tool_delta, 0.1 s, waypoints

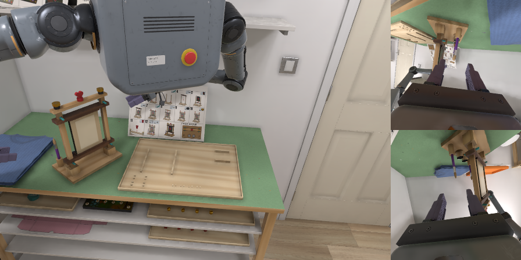R -290 554 1141, -84 42 -36, 40 0 -92, 50. L -667 614 776, 55 41 73, -80 0 60, 50. Base. Camera 1593, 3 52 85, 100 -5 0

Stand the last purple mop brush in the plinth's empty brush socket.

done
